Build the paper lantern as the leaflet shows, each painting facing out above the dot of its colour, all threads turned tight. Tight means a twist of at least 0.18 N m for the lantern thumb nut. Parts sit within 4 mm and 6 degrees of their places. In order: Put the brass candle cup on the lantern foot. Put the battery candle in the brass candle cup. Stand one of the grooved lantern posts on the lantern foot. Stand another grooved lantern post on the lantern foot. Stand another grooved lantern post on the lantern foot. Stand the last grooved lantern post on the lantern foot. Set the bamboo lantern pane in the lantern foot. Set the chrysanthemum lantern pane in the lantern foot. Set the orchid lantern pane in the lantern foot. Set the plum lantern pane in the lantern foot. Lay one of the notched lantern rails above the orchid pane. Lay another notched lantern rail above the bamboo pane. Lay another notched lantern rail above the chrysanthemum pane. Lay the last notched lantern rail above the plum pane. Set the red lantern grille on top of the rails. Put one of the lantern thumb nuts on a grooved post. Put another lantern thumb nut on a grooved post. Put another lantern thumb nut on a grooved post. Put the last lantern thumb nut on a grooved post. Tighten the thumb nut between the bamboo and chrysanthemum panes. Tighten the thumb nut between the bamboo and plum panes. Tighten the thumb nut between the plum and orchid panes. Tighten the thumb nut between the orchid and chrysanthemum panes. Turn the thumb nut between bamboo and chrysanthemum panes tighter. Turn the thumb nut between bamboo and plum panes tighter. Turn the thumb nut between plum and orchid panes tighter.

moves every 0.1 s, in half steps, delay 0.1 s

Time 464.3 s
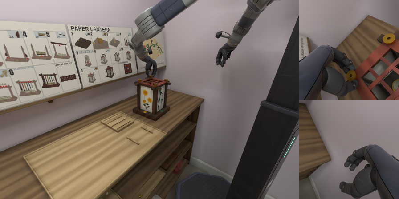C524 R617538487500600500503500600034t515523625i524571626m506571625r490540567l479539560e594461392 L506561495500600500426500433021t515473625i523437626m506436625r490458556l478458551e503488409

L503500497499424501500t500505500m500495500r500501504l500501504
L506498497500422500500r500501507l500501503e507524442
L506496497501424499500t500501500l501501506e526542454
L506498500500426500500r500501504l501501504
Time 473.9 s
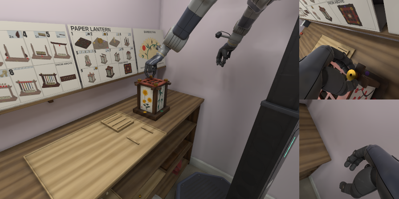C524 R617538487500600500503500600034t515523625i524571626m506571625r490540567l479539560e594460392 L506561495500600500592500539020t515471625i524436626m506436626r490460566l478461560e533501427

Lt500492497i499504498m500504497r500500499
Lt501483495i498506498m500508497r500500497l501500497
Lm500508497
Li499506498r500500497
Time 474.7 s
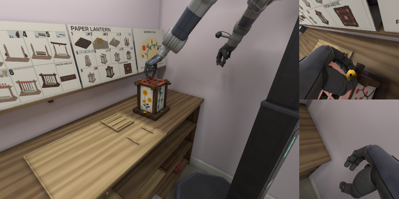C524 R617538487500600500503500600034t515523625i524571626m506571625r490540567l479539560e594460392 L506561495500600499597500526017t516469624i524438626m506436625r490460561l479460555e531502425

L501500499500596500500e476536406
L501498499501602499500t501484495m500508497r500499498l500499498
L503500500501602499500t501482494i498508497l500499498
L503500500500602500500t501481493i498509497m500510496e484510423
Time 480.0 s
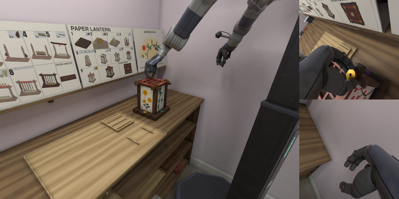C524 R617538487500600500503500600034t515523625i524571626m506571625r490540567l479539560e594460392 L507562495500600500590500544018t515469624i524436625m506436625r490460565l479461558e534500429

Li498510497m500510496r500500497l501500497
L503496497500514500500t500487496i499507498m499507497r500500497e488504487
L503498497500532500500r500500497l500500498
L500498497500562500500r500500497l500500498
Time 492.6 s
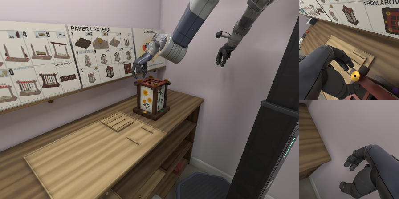C524 R617538487500600500503500600034t515523625i524571626m506571625r490540567l479539560e594460392 L489556470500600500590500544034t515478624i524429625m506428625r490459566l479460559e527510405

L503520500
L503520500
L501514499
hold
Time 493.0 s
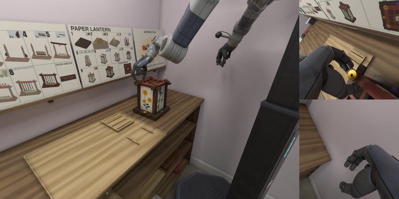C524 R617538487500600500503500600034t515523625i524571626m506571625r490540567l479539560e594460392 L489560470500600500590500543034t515478624i524429625m506428625r490459566l479460559e528510405

hold
hold
Lt500495500i500504500m500505500
hold
Li500504500m500505500
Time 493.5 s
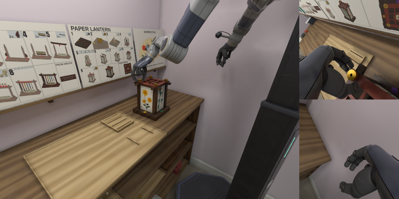C524 R617538487500600500503500600034t515523625i524571626m506571625r490540567l479539560e594460392 L489561470500600500590500543029t515475624i524431625m506431625r490459566l479460559e528510405

Lt500496500i500504500m500505500
Lt500496500i500504500m500505500
Li500504500m500505500
Lt500501500i500499500m500501500
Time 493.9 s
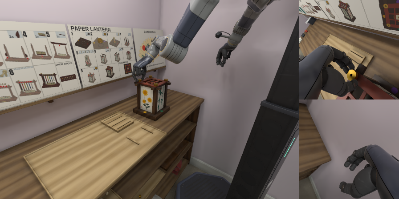C524 R617538487500600500503500600034t515523625i524571626m506571625r490540567l479539560e594460392 L489561470500600500590500543020t515471625i524435625m506437626r490459566l479460559e528510405

Lt500493498i499502499m500503498r500500499
Lt501485495i499506498m500507496r500500497l500500497
Lt502480494i499509498m500509496
L503498500500508500500r500500497
L503500500500524500500m499509496r500500497l501499498
L501500499500550500500t501483494i499509497r500500497l501499498
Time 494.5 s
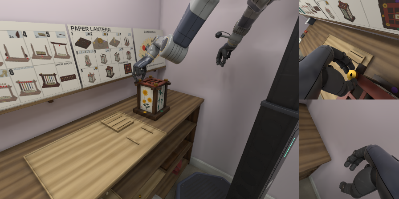C524 R617538487500600500503500600034t515523625i524571626m506571625r490540567l479539560e594460392 L489561470500600499591500541017t516469624i524436625m507437625r490459563l479460556e528510404

L501500499500578500500r500500497l500499498e517524427
L503500497500594500500
L504500499501600499500m500509497r500500497l500500498
L504500499501602499500e534512434
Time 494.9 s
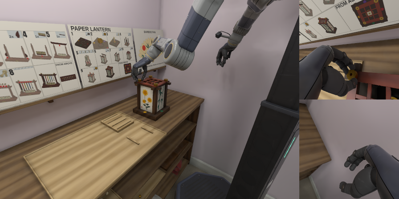C524 R617538487500600500503500600034t515523625i524571626m506571625r490540567l479539560e594461392 L489561470500600499599500490016t516468624i524436625m506438624r490459560l479459554e532515390

L503500500500602500500r500499498l500499498
L504498502501600501500e484490455
L504498502503598500500
L503500500501596499500i498508498r499499499l500500499
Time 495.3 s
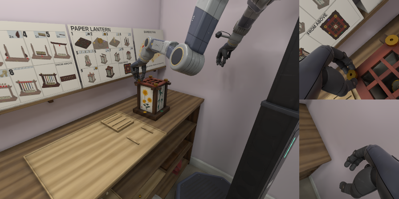C524 R617538486500600500503500600034t515523625i524571626m506571625r490540567l479539560e594460392 L489561470500600499565499424016t516469624i524437625m505438625r490459557l478458552e535516378

L506500500500596500500
L506500500500598500500
L504500499499600499500t500483495r500499499
L504500499500600497500
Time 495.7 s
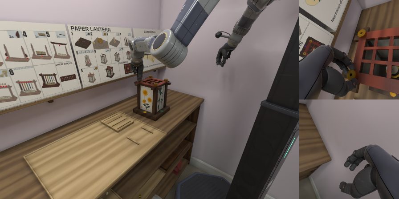C524 R617538487500600500503500600034t515523625i524571626m506571625r490540567l479539560e594461392 L489561470499600499498499400016t516469624i524437625m505438625r490458557l478458551e517506374

L504500502500602497500
L504500502500602497500
L506500500500602497500
L506498500501586499500
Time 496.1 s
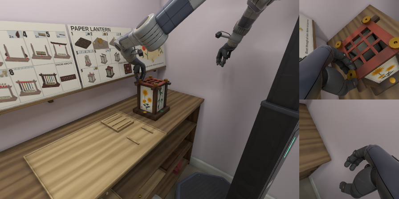C524 R617538487500600500503500600034t515523625i524571626m506571625r490540567l479539560e594461392 L489561470500600500423499436016t516469624i524437625m505438625r490457556l478458551e502492395

L508498500500548500500t499483494m501508497
hold
L507498499
L507498499499500499500t498484495i499507498m500507498
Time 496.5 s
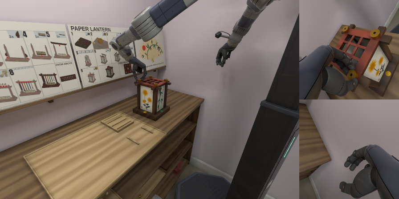C524 R617538487500600500503500600034t515523625i524571626m506571625r490540567l479539560e594461392 L489561470500600500408500462017t516469624i524437625m506438625r490457556l478458551e501489402

Lt497488496i499505498m500505498
Lt498487496
Lt499492498i499503499m500504499
L504498499500498500500t500498500i500501500m500501500
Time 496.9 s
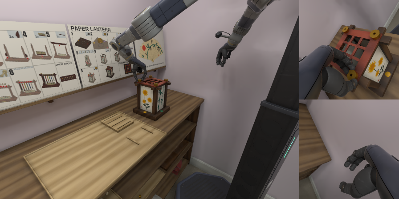C524 R617538487500600500503500600034t515523625i524571626m506571625r490540567l479539560e594461392 L489561470500600500408500462017t515469624i524437625m506438625r490457556l478458551e501489402

L504498499500494500500t500501500i500499500m500499500
L504498499500484500500t500502500i500497500m500497500e497504481
L504500499499464501500t500503500i500496500m500496500
L503502497499432501500t500505500i500494500m500492500r500501501l500501501
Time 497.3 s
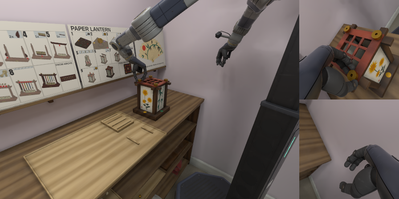C524 R617538487500600500503500600034t515523625i524571626m506571625r490540567l479539560e594461392 L489561470500600500410500457021t516472624i524435625m506436625r490457556l478458551e501489400

L503500497501406501500t500506500r500503503
L503498497501396501500t500504500r500502506l501502505e547550403
L504496499500396500500t500501500l501501504
L506496500500398500500r500500503
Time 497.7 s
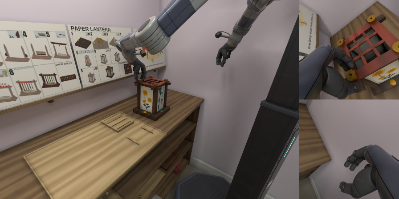C524 R617538486500600500503500600034t515523625i524571626m506571625r490540567l479539560e594460392 L489561470500600499453499412034t515478624i524429625m506429625r490460559l478460553e508499381

L506498503501402501500r500500502l500500502
L503498503501404501500r500500502
L501498501500404500500r500500502l500500502
L501498499499402501500r500500502
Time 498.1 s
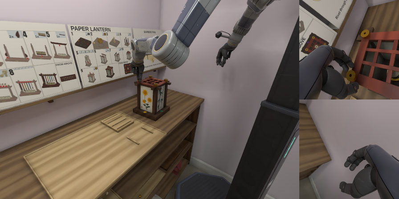C524 R617538487500600500503500600034t515523625i524571626m506571625r490540567l479539560e594461392 L490561470500600500526500403034t515478624i524429625m506428625r490460563l478460557e523509373

L504500499499400501500r500500502l500500502
L503502497497398500500e522514551
L503502497496398501500r500500501
L500502497497396503500l501500501
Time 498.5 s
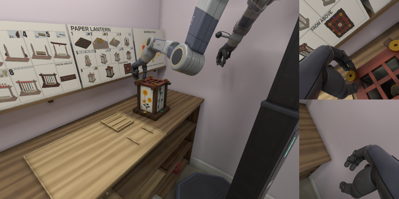C524 R617538487500600500503500600034t515523625i524571626m506571625r490540567l479539560e594460392 L490561471501600501585499447034t515478624i524429625m506428625r490460566l478460559e536516381

L500502497499396501500e458476584
L501498499499426501500
L504496499497468500500
L506498497497492500500
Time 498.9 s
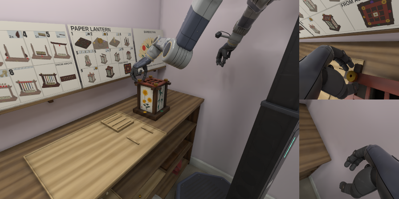C524 R617538487500600500503500600034t515523625i524571626m506571625r490540567l479539560e594460392 L489561471500600501599500513034t515478624i524429625m506428625r490460566l479461560e529513395

hold
Lt500498500m500502500
Lt500495500i500503501m500505500
Lm500505500
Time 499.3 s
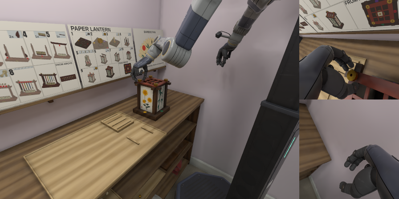C524 R617538486500600500503500600034t515523625i524571626m506571625r490540567l479539560e594460392 L489561470500600500599500517033t515477624i524429625m506429625r490460566l479461560e529513397

Lt500495500i500504500m500505500
Lt500496500i500506500m500505500
Lt499496500i500506500m500505500
Lt499501500i500506500m500501500
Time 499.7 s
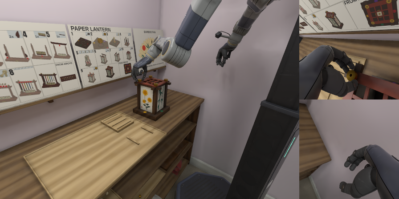C524 R617538487500600500503500600034t515523625i524571626m506571625r490540567l479539560e594460392 L489561471500600500599500516022t516472624i524434626m506435626r490460566l479461560e529513397

Li499506500
Lt500497499i499502499m500503499
L504500499t501488497i499505498m500507498r500500498l500500499
Lt501482496i499508497m500509497r500500497l500500497
Lt501485496
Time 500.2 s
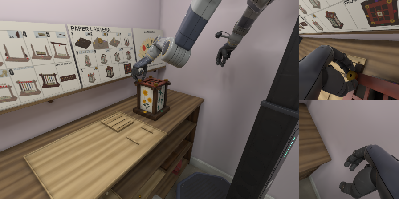C524 R617538487500600500503500600034t515523625i524571626m506571625r490540567l479539560e594460392 L489561470500600500599500516018t515470624i524439625m507437626r490460565l479460559e529513397

Lr500500497l501500497
L504498499500512500500m499509496r500500497
L504498499499528499500l501499498
L504500499499558499500t500485495r500500497l500500498
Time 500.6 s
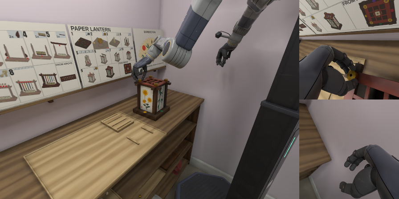C524 R617538487500600500503500600034t515523625i524571626m506571625r490540567l479539560e594460392 L489561470500600500600500510017t516470624i524439626m506437626r490460561l479460555e529513396

L504500499501588499500t500483494i498510497m500510496l500500498e533520429
L506498497501602499500t500481494r500499497l500500498
L504498499501602501500l500499498e511502438
L503498500501600501500i498511496m499511496e474486445
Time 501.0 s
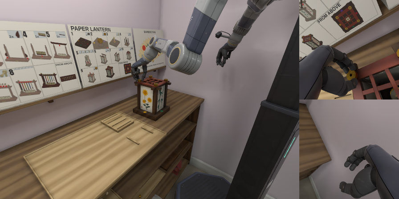C524 R617538486500600500503500600034t515523625i524571626m506571625r490540567l479539560e594461392 L490561470501600499585499448016t516469624i524439626m507437626r490460558l479460553e535516383

L503498500501598499500i498510496r500499499l500499499
L504500499501596499500e418454461
L504500499501594499500
L503500497501592499500t501480493i498508497r499499499l500499499
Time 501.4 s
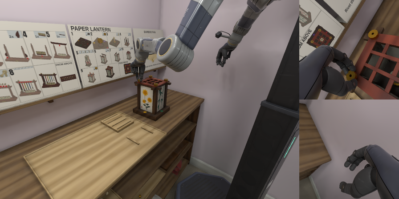C524 R617538487500600500503500600034t515523625i524571626m506571625r490540567l479539560e594461392 L490561470500600499529499404016t515470624i524440625m506437625r490459557l478459552e524510373

L501500499500594500500
L501500499499594499500
L501500499500598497500
L503500500500606497500
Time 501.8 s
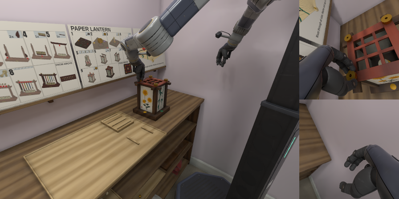C524 R617538487500600500503500600034t515523625i524571626m506571625r490540567l479539560e594461392 L490561470499600499460499408016t515470624i524440625m506437625r490458556l478458551e508499377

L503500500501610499500
L503498500500610500500
L504498502499586499500
L506496503499542499500
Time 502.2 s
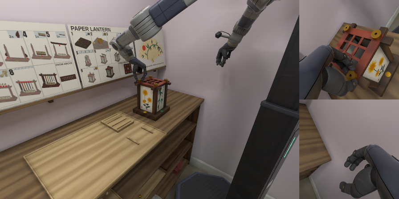C524 R617538487500600500503500600034t515523625i524571626m506571625r490540567l479539560e594461392 L489561470499600500406499465016t516470624i524440625m506438625r490458556l478458551e500489399

hold
hold
Lt499485495i499506498m500507497r500499500
L506498500500496500500t500495499i500502500m500503499
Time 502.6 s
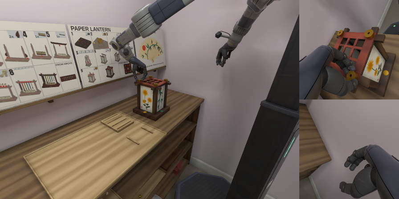C524 R617538486500600500503500600034t515523625i524571626m506571625r490540567l479539560e594461392 L489561470500600500403500475016t516470624i524440625m506438625r490458556l478458551e501486406

L506498500500486500500t500501500i500499500m500499500r500501500
L506498500500472500500t500502500i500498500m500498500r500501500e496508469
L504500499499440501500t500502500i500496500m500497500
L503500497499410501500t500503500i500495500m500495500
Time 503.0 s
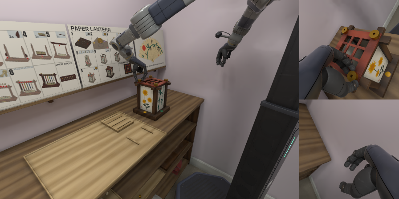C524 R617538487500600500503500600034t515523625i524571626m506571625r490540567l479539560e594461392 L489561471500600500409500459021t516474625i524438625m506437625r490458556l478458551e500487402

L503498497500396500500t500506500i500492500m500493500r500500503l500502503e528550388
L503496497501394501500t499505500m500494500r500501504l501503505
L504498499501398501500t499502500r500501507l500501503
L504498502500406500500l501501505
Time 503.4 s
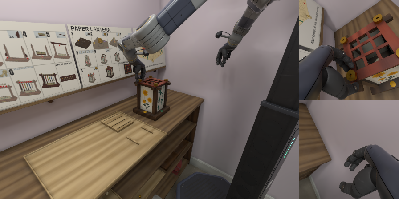C524 R617538486500600500503500600034t515523625i524571626m506571625r490540567l479539560e594461392 L489561470500600499464499407034t516479625i524430625m506429625r490459560l478460554e506497380

L506498503500412500500r500500504
L504498502501412501500l501501504
L503498500501412501500r500500502l500500502
L503498500500410500500
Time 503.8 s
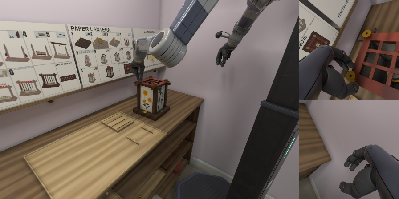C524 R617538487500600500503500600034t515523625i524571626m506571625r490540567l479539560e594461392 L490561471500600500530500405034t515478625i524429625m506428626r490459565l479461559e518506371

L503500497499406501500e569540540
L503502497497400500500
L503502497497396500500
L503504497496392501500e481494574
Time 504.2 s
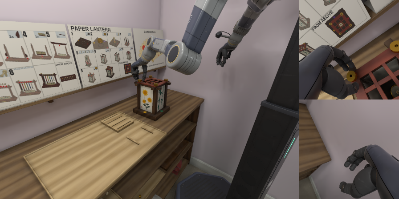C524 R617538487500600500503500600034t515523625i524571626m506571625r490540567l479539560e594460392 L490560471501600501586499448034t515478625i524429625m506428626r490459566l479461560e533515379

L500502497497394503500
L501498499497428503500
L506498497497470500500
L504498496
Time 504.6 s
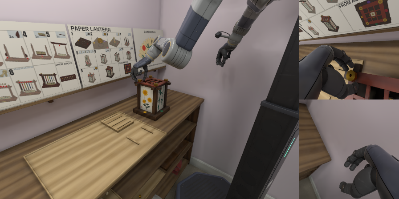C524 R617538487500600500503500600034t515523625i524571626m506571625r490540567l479539560e594460392 L489561471500600500600500508034t515478625i524429625m506428626r490459566l479461560e529513394

hold
hold
hold
hold
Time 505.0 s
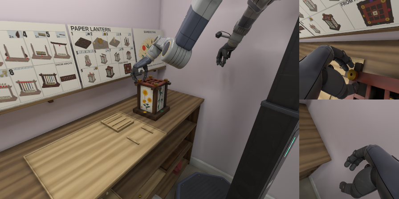C524 R617538486500600500503500600034t515523625i524571626m506571625r490540567l479539560e594460392 L490561470500600500600500509034t515478625i524429625m506428626r490459566l479461560e529513395

L501502501
hold
L503498497
hold
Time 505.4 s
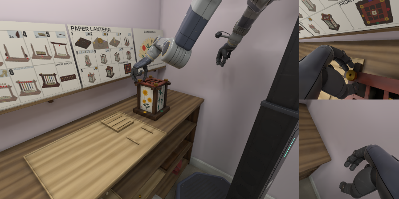C524 R617538487500600500503500600034t515523625i524571626m506571625r490540567l479539560e594460392 L489561471500600500600500509034t515478625i524429625m506428626r490459566l479461560e529513395

hold
Lt500494500i500505500m500505500
hold
Lt500494500i500505500m500506500
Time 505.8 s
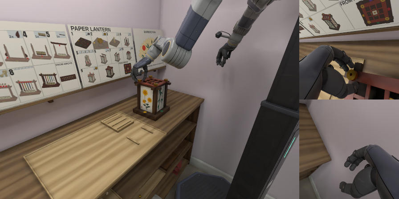C524 R617538487500600500503500600034t515523625i524571626m506571625r490540567l479539560e594460392 L490561470500600500600500509029t515475625i524432625m506431626r490459566l479461560e529513395

Lt500495500i499505500m500506500
Lt500495500i500505500m500506500
Lt500499500i499500500m500501500
Lt500493498i499502499m500503498r500500499l500500499
Lt501485495i499506498m500506496r500500497l501500497
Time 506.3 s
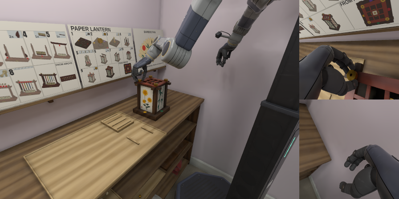C524 R617538487500600500503500600034t515523625i524571626m506571625r490540567l479539560e594460392 L489561470500600500600500509021t515471625i524436626m506436626r490459566l479461560e529513395

Lt502480493i499510497m500510496
Lr500500497l501499497
L501498499501506501500t501481494i498510497m500510496r500500497l501500498
L501498499500520500500l500500498
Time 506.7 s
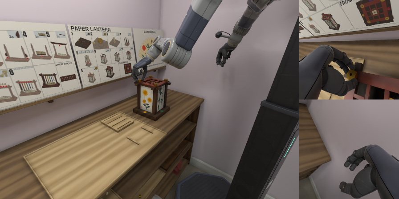C524 R617538487500600500503500600034t515523625i524571626m506571625r490540567l479539560e594460392 L490561470500600500600500508018t516469624i524436625m506437625r490459562l479460556e529513395

L503498500500544500500r500500497l500500498e509508462
L503500500500574500500t501486496i499508498m499507498l500500498
L503500500501596499500t501487496i500507498m499506498r500499497l500499498e526512430
L504498499501602499500t501486496i499508498m500507498l500499498
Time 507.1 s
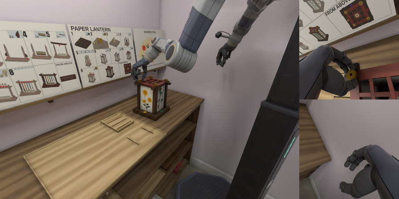C524 R617538487500600500503500600034t515523625i524571626m506571625r490540567l479539560e594460392 L489561470501600499594499466018t516469624i523436625m506437625r490459559l479460553e532515386

L504498499501602501500t501484495i499509497m500508497r500499498e480486445
L504498502501598501500t501482494i498510497m500509496r500499498l500499499
L504500502500592500500t501484495i499509498m500508497l500499499
L506500500499590499500t501482494i499509497m500508497r499499499
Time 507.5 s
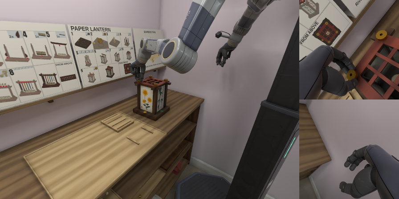C524 R617538486500600500503500600034t515523625i524571626m506571625r490540567l479539560e594460392 L489561470500600499546500411017t516470624i523437625m506438625r490458557l478459552e528512374

L504500499500590497500t501483494m500507497r499499499
L504500499500592497500t501481494m500508497
L506498500501592499500i498509497
L506498500501594499500
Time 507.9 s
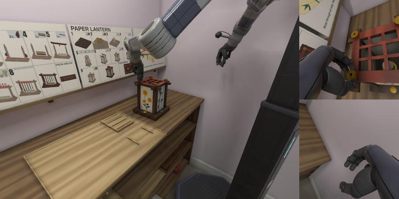C524 R617538487500600500503500600034t515523625i524571626m506571625r490540567l479539560e594461392 L489561470499600499480498402017t516469624i524437625m506438625r490457556l478458551e510500373

L506500500500598497500
L506500500500602497500i499510497
L506498500501604499500
L506498500501586499500
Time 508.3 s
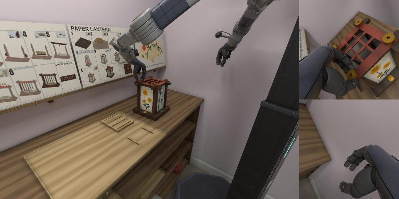C524 R617538487500600500503500600034t515523625i524571626m506571625r490540567l479539560e594461392 L489561470500600499419500442017t516469624i524437625m506438625r490457556l478458551e501491391

L506498500500544500500
hold
hold
L506498497
